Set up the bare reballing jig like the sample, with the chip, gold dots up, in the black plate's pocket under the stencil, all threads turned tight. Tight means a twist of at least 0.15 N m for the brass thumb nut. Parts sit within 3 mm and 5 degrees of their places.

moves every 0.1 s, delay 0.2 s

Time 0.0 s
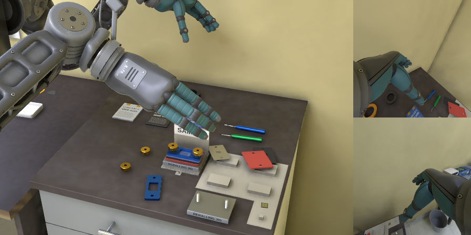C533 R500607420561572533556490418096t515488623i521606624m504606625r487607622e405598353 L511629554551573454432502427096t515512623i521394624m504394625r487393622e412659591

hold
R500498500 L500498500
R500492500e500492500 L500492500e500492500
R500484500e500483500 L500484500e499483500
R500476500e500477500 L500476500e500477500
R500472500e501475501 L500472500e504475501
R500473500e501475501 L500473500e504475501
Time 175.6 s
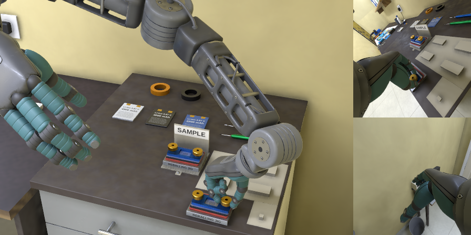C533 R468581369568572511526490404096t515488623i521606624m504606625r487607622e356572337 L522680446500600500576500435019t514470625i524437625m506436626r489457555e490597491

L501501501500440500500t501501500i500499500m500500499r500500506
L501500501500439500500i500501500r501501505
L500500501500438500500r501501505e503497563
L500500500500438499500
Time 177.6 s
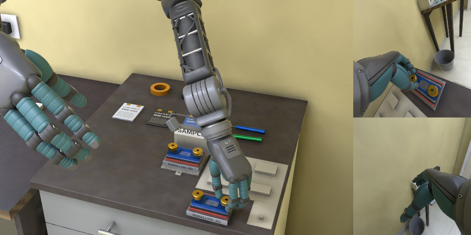C533 R468581369568572511526490404096t515488623i521606624m504606625r487607622e356572337 L521680446498600501438499579027t515474625i524433625m506432625r490460566e488589543

L501500498500444500500e507516468
L500500498500439499500
L500499499500438499500
L500501500500438500500e502522452
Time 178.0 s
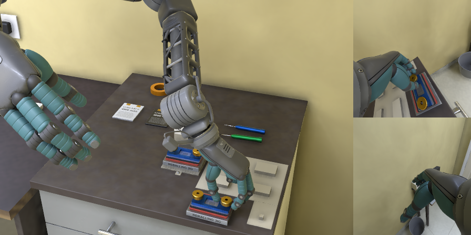C533 R468581369568572511526490404096t515488623i521606624m504606625r487607622e356572337 L521680446498600500403498526027t515474625i524433625m506432625r490460566e489595536

L500501500501441500500
L500500499501451500500
L499500500501465501500
L499500501501481501500
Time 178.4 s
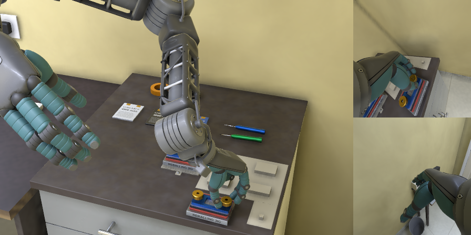C533 R468581369568572511526490404096t515488623i521606624m504606625r487607622e356572337 L522680446500600499417500444027t515474625i524433625m506432625r490460566e490604518

hold
hold
hold
hold
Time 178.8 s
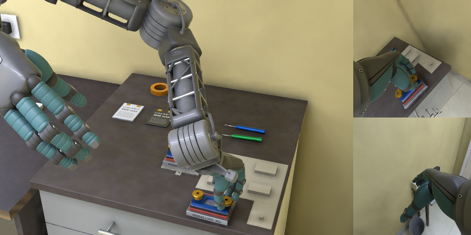C533 R468581369568572511526490404096t515488623i521606624m504606625r487607622e356572337 L521680446500600500440500420027t515474625i524433625m506432625r490460566e489607511

L500501500t500494500i500505500m500505500
L500501501500501500500
L500501501t500494500i500505500m500505500
L500500500500501500500t500499500i500505500m500501500
L500500500500502500500t500497499i500501500
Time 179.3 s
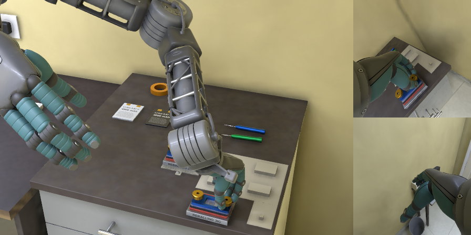C533 R468581369568572511526490404096t515488623i521606624m504606625r487607622e356572337 L521680446500600500439500421019t515470625i524437625m507436625r490460566e489607511

L500501500500504500500t501492498i499502499m500503499r500500499e502495503
L500501500500513500500t501486496i499504498m499506498r500500497
L500500500500525500500t501488497
L500500500499541500500i499505499r500500497
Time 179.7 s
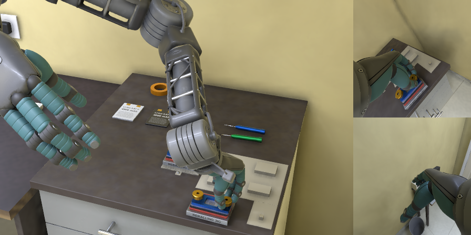C533 R468581369568572511526490404096t515488623i521606624m504606625r487607622e356572337 L521680446500600500436500423018t515469625i524438625m507436626r490460566e489606511

L501500500499553500500t500489497r500500497e502482541
L500500500500559500500t500488497i499506499m501506498
L500500500500560500500t500486496i499506498r500500497
L500500500499560500500t500485495m500507497r500500497e494480543
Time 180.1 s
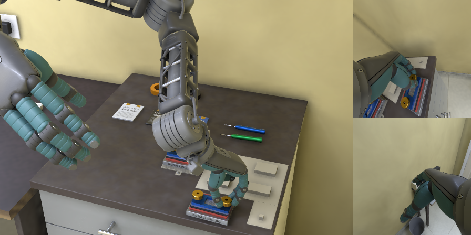C533 R468581369568572511526490404096t515488623i521606624m504606625r487607622e356572337 L521680446500600500407499464016t516469625i523438625m505437625r490460562e491601523

L500500500499559500500t500484495
L500500500499551500500r500499497
L501500500499542501500i499506498e499483513
L501501499500537501500
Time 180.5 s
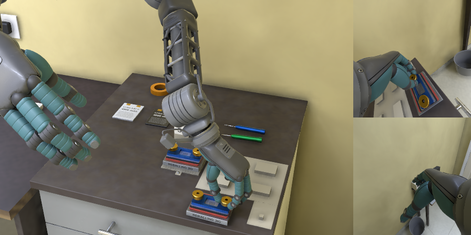C533 R468581369568572511526490404096t515488623i521606624m504606625r487607622e356572337 L521680446499600501416499554016t516469625i523438625m506437625r490460559e489593540

L501500499500532500500r500499499
L501500499499527500500e504486496
L501500499499523500500
L501500499500522500500
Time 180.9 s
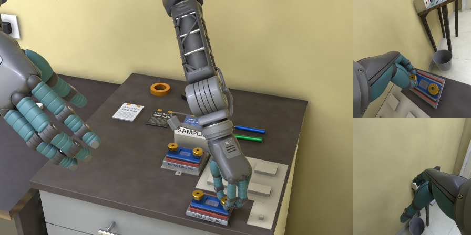C533 R468581369568572511526490404096t515488623i521606624m504606625r487607622e356572337 L521680446499600501452499588016t516469625i523438625m506438625r490458556e489587543

L501500499501521500500
L501500499500523500500e500508497
L501500499500526500500t498485495m500506498r500499499e497520499
L501500499500529501500e496526497
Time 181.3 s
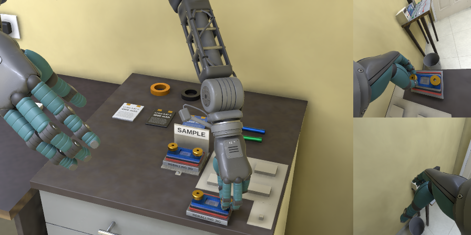C533 R468581369568572511526490404096t515488623i521606624m504606625r487607622e356572337 L521680446499600501480499598016t516469625i523438625m506438625r490458556e490583540

L501500498500530501500e496527493
L501500499500534500500e498527486
L501501499500544500500
L501501499500555501500
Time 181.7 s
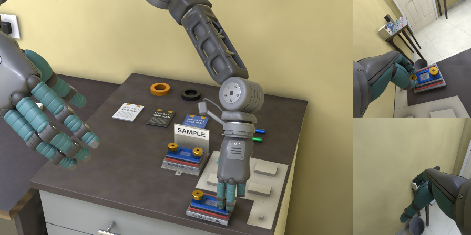C533 R468581369568572511526490404096t515488623i521606624m504606625r487607622e356572337 L521680446499600501515499599016t516469625i523438625m506438625r490457555e489592539

L501500498500560501500
L500500498501561500500
L500500498501561500500t497486496i499507498e502503434
L499500498501561501500e499496435
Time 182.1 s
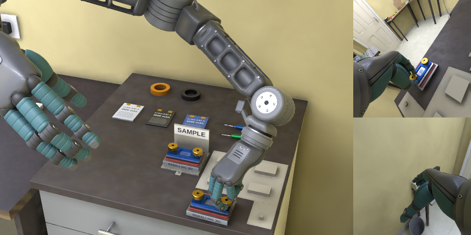C533 R468581369568572511526490404096t515488623i521606624m504606625r487607622e356572337 L521680446500600500582500557016t516468624i523438625m506438625r490457555e491600524

L499500499501561501500
L499500499501557500500
L499500498502547500500e495495469
L499500499502533500500
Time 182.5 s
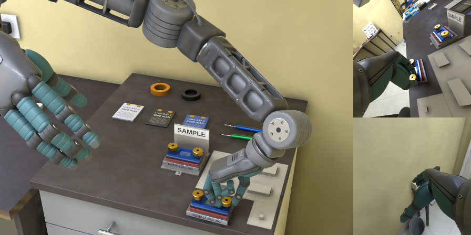C533 R468581369568572511525490404096t515488623i521606624m504606625r487607622e356572337 L522680446500600499599500487016t515468624i524438625m506437625r490457555e491600500

L499500499501518500500
hold
hold
hold
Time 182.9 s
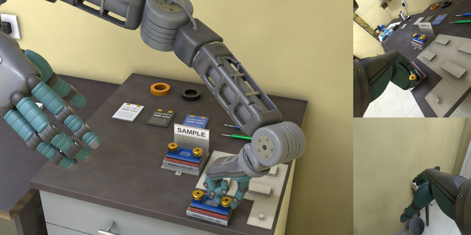C533 R468581369568572511526490404096t515488623i521606624m504606625r487607622e356572337 L522680446501600500580500441016t514468624i524438625m506437625r490457555e490598492

Lt499491497i499505498m500505498
L499500500500498500500t500498500i500501500m500501500
L499500500500488500500t500501500i500498500m500498500
L499500499500475500500t500503500i500496500m500496500
L499500500500459500500t500504500i500495500m500495500
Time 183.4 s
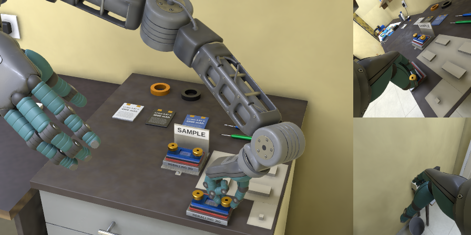C533 R468581369568572511526490404096t515488623i521606624m504606625r487607622e356572337 L522680446501600500582500442018t515470625i524438625m506437626r490457555e490598492

L500501501500447500500i500497500m500497500e505503535
L501500502500441500500t500502500i500499500m500499500
L501500501500439500500r500501503
L500500501500439500500r500501505e500497563
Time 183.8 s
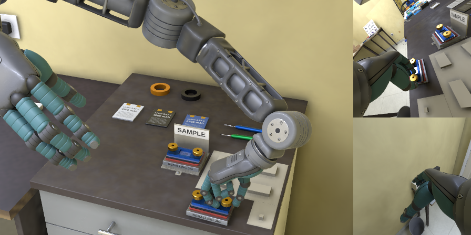C533 R468581369568572511526490404096t515488623i521606624m504606625r487607622e356572337 L521680446501600501600499500026t515473625i524433625m506432626r490457555e491600500

L499500501499439500500r500501505
L500499500499441500500r500501505
L499500500499443500500r500501505e492487551
L499500500499452500500r500501505
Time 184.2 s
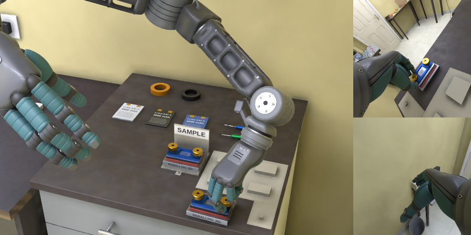C533 R468581369568572511526490404096t515488623i521606624m504606625r487607622e356572337 L521680446500600502566499575026t515474625i524433625m506432626r490458560e491599523

L499499500498463500500e498481523
L500500500499470499500e501477513
L500500500500471499500
L499500500500473500500
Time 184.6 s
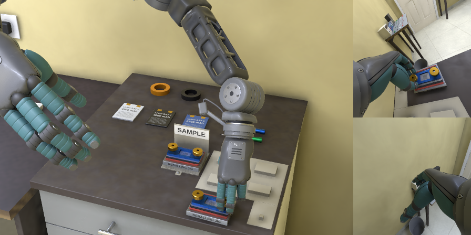C533 R468581369568572511526490404096t515488623i521606624m504606625r487607622e356572337 L521680446499600501509500600026t514474625i524433625m506432626r490459565e489593539

L499500500499475501500e501489503
L499500499500477500500
L500499499500477500500
L500500500500477500500m501500500
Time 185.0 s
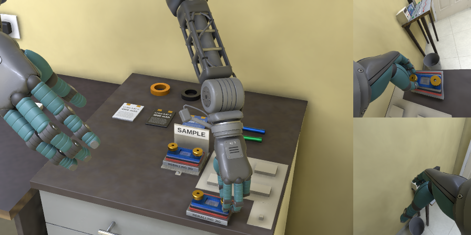C533 R468581369568572511526490404096t515488623i521606624m504606625r487607622e356572337 L521680446499600500476499597026t514474625i524433625m506432626r490459566e490586542

L500500500500474500500
L500500500500469500500
L501499499499464500500
L501500499499460499500
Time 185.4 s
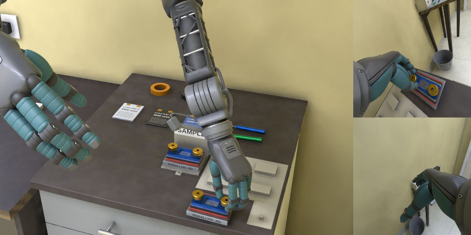C533 R468581369568572511526490404096t515488623i521606624m504606625r487607622e356572337 L521680446499600501442499581026t514474625i524433625m507432625r490459566e489588543

L501500499500451499500e505514478
L500500499500444500500
L500499498500440500500
L500500499500439500500e504522453
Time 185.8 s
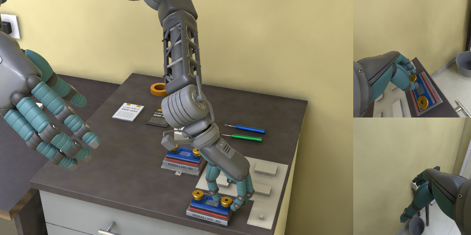C533 R468581369568572511526490404096t515488623i521606624m504606625r487607622e356572337 L521680446499600500405499532026t514474625i524433625m507432625r490459566e489594539

L500500500501439500500
L500500500501443500500
L499501500501453500500e497514462
L499501500501467501500
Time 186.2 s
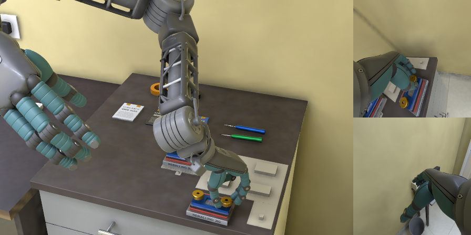C533 R468581369568572511525490404096t515488623i521606624m504606625r487607622e356572337 L522680446500600499409500459026t514474625i524433625m507432625r490459566e490602522

L500500500500483500500
hold
hold
hold
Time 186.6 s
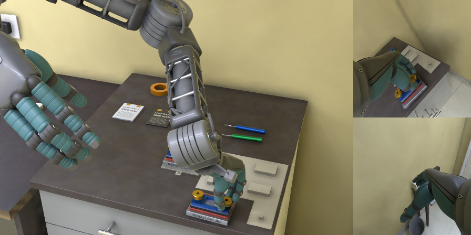C533 R468581369568572511526490404096t515488623i521606624m504606625r487607622e356572337 L521680446501600499440500420026t514474625i524433625m507432625r490459566e489606511

hold
L500500500501500501500t501494500i500504500m500506500
L500501501501501501500
L500500501t500494500i500504500m500506500
L500500501500501500500t500499499i500505500m500501499
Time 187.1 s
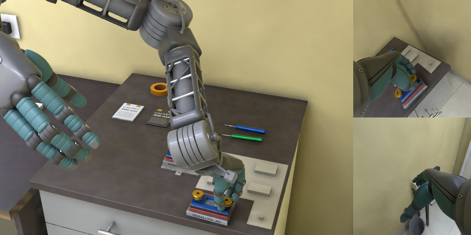C533 R468581369568572511526490404096t515488623i521606624m504606625r487607622e356572337 L521680446500600500440500420022t515471625i524435625m507435626r490459566e489607511

L500500500500502500500t500499499i500505500
L499501500500504500500t500496499i499500500m499503499
L499500500500513500500t501490498i499501499m499506499r500500499
L500501500500524500500t501485496i499504498m499508498r500500497
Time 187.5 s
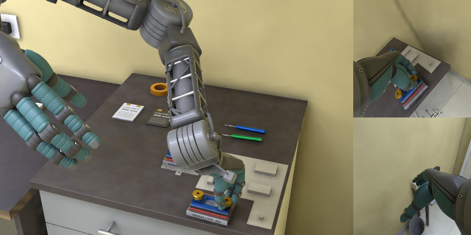C533 R468581369568572511526490404096t515488623i521606624m504606625r487607622e356572337 L521680446500600500438500422019t515471625i524438626m507436625r490459566e489606511

L500500500500538501500t500488497m500506498
L500500500500548501500r500500497e503483538
L500500500499554500500t499488496i499506498m500507497r500500497
L500500500499556500500t499486496e499478542
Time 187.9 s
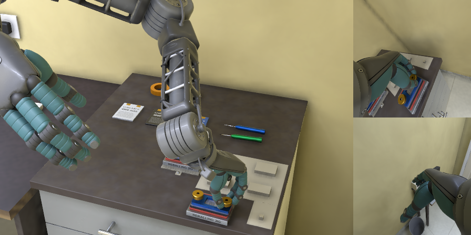C533 R468581369568572511526490404096t515488623i521606624m504606625r487607622e356572337 L521680446499600501412500453016t516469625i524438625m506437626r490459563e490604518

L500500500499556501500t500485495i499506498r500500497
L500500500499555501500t500484495m500507497r500499497
L500500500499551500500
L500500499499547500500r500499497e498482517
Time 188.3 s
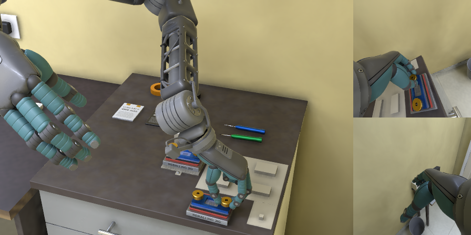C533 R468581369568572511526490404096t515488623i521606624m504606625r487607622e356572337 L521680446499600501402499519016t515469624i524438625m506438625r490459560e490596534

L501500499500540501500
L501500499499532501500
L501500499499526500500m500508497r500499499
L501500499500523500500
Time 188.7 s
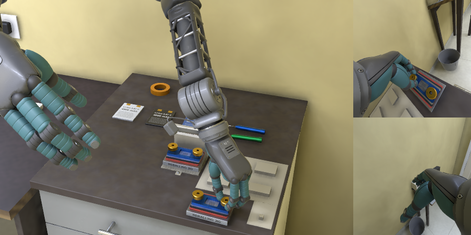C533 R468581369568572511526490404096t515488623i521606624m504606625r487607622e356572337 L521680446499600501439498579016t515469624i524438625m506437625r490458556e489589543

L501500499500522500500
L501500499500522500500
L501500499500522500500
L501500499500523500500
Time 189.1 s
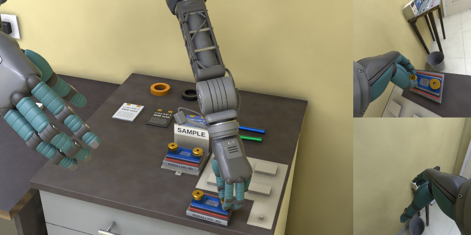C533 R468581369568572511526490404096t515488623i521606624m504606625r487607622e356572337 L521680446499600501468499595016t515469624i524438625m506438625r490457556e490585542

L501500499500523501500e498516497
L501500499500523501500
L500500499500524501500t498484495e498518494
L500500498500526500500
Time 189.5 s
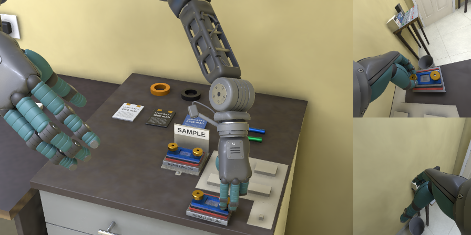C533 R468581369568572511526490404096t515488623i521606624m504606625r487607622e356572337 L521680446499600501499499600016t516469624i524438625m506438625r490457556e490587540

L500500498500521500500
hold
L500500498500503501500
hold
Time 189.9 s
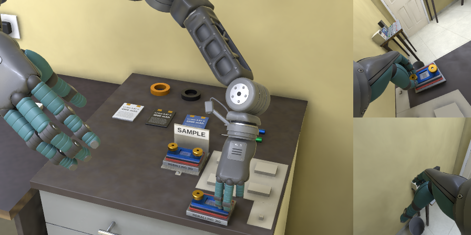C533 R468581369568572511526490404096t515488623i521606624m504606625r487607622e356572337 L521680446499600501529499596016t516469624i524438625m506438625r490457556e490593537

hold
Lt498485496m500506498
L500500499t499493498i500503499m500503499
L500499499500498500500t500501500i500499500m500499500
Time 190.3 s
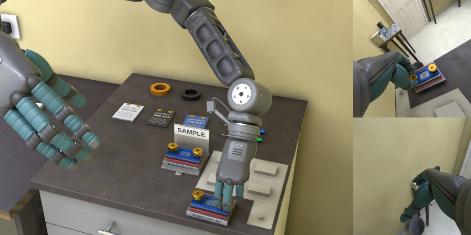C533 R468581369568572511526490404096t515488623i521606624m504606625r487607622e356572337 L521680446499600501530500596016t516469624i524438625m506438625r490457556e490594536

L500499499500488500500t500502500i500497500m500498500
L500500499501479500500t500504500i500495500m500496500
L500500500501475500500m500496500e500487509
L500500500500476500500i500499500
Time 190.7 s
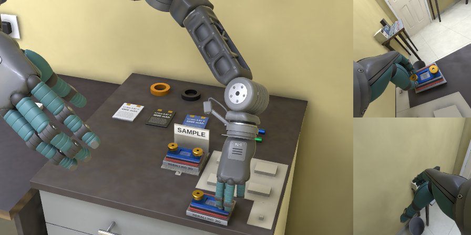C533 R468581369568572511526490404096t515488623i521606624m504606625r487607622e356572337 L521680446499600501519500598020t516472625i524436625m506437625r490457556e490593537

L500500500499477500500r500501502
L499501500500478500500i500500501r500501505
L499500500500478500500r500501505e502487501
L499499499500478500500i500499500r500501505
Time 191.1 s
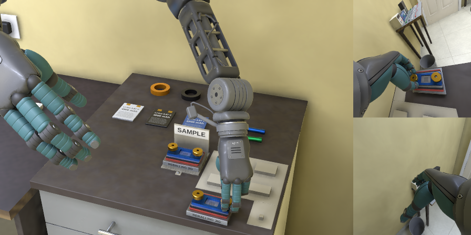C533 R468581369568572511526490404096t515488623i521606624m504606625r487607622e356572337 L521680446499600501486499599025t516474625i524434625m506433625r490458557e489588541

L500499500500477500500t499500500r500501505
L499501500500476500500r500501505
L500501500500476500500
L501500500500475500500
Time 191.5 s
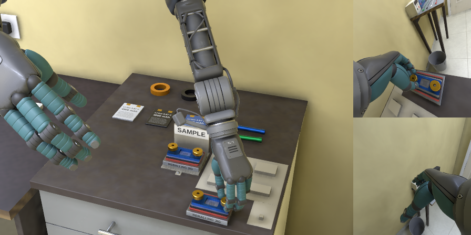C533 R468581369568572511526490404096t515488623i521606624m504606625r487607622e356572337 L521680446499600501456499590026t515474625i524433625m506433625r490459563e490585542

L501499500500467500500
L500499499500458500500e502513488
L500500498500451499500
L501500498500446499500
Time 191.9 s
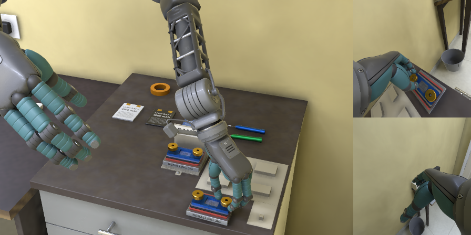C533 R468581369568572511526490404096t515488623i521606624m504606625r487607622e356572337 L521680446498600501429498570026t515474625i524433625m506433625r490459566e488590543

L500500499500444499500e506518462
L499500500500443500500
L500500499501443500500
L500501500501443500500e500519453
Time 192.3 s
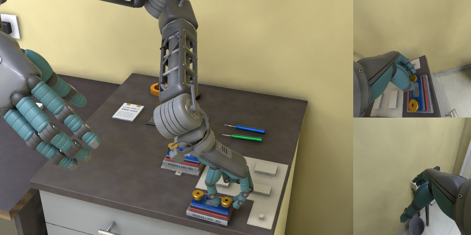C533 R468581369568572511526490404096t515488623i521606624m504606625r487607622e356572337 L521680446499600499400499505026t515474625i524433625m506433625r490459566e490597532

L499500499501451500500
L499500500501462500500
L499501501501477501500
hold
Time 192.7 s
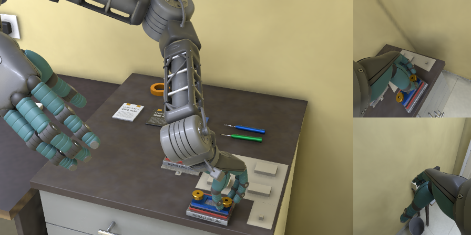C533 R468581369568572511526490404096t515488623i521606624m504606625r487607622e356572337 L521680446501600499429500429026t515474625i524433625m506433625r490459566e490604515

hold
hold
L500500499
hold
hold
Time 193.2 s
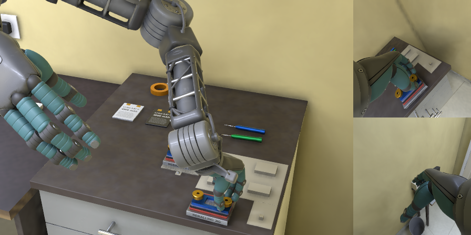C533 R468581369568572511526490404096t515488623i521606624m504606625r487607622e356572337 L521680446500600500440500420026t515474625i524433625m506433625r490459566e489606510

hold
Lt500494500i500504500m500505500
L500500501
L500500501500501500500t500494500i500504500m500505500
L500501500500502500500t500499499i500504500m500500499
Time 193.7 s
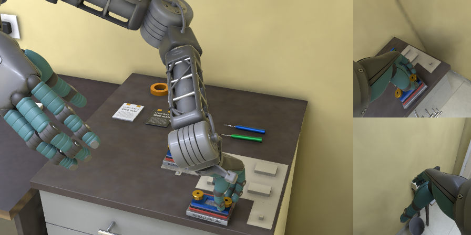C533 R468581369568572511526490404096t515488623i521606624m504606625r487607622e356572337 L521680446500600500440500420022t515472625i524435625m506435626r490459566e489606510

L500501500500502500500t500499499i500504500
L500500500500504500500t500497499i499500500m500502499
L500500500500512500500t501491498i499501499m500505499r500500499
L500500500500523500500t501487497i499503498m500507498r500500497
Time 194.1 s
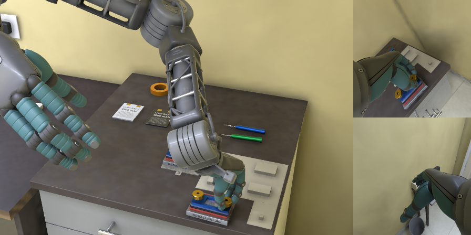C533 R468581369568572511526490404096t515488623i521606624m504606625r487607622e356572337 L521680446500600500438500422019t515471624i524438626m506435625r490459566e490606511

L500500500500538500500i499505498e504486528
L500500500499549500500r500500497
L500500500499555500500r500500497
L500500500500556500500t500487496m499506498e498479543
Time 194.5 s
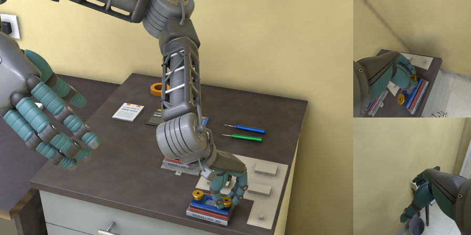C533 R468581369568572511526490404096t515488623i521606624m504606625r487607622e356572337 L521680446500600500412500453017t516469624i523438625m507437625r490459563e491603517

L500500500500556500500t500486496i500505499m499507498r500500497
L500500500499555501500t500485496i499506499r500499497
L501500500499552501500
L500500500499549501500i499506498r500499497e498481517
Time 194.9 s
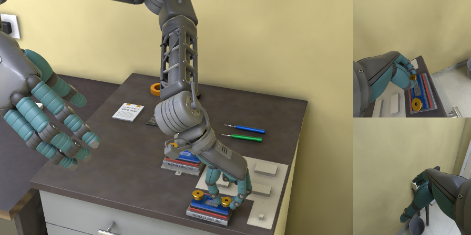C533 R468581369568572511526490404096t515488623i521606624m504606625r487607622e356572337 L521681446499600501404499529016t516469624i524438625m506437625r490459560e490595534

L501500499499541500500
L501500499499531500500
L501501499500524500500t499485495r500499499
L501501499500522501500
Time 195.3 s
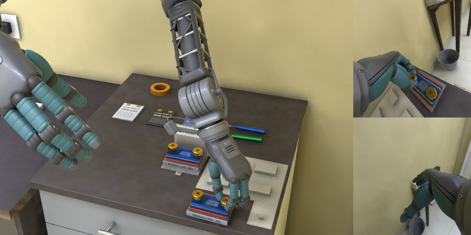C533 R468581369568572511526490404096t515488623i521606624m504606625r487607622e356572337 L521680446499600500440499580016t515469625i523439625m506438625r490458557e489588542

L501500499500522501500
L501500499500521500500e504490493
L501500499500521500500
L501500499500521500500e499510498
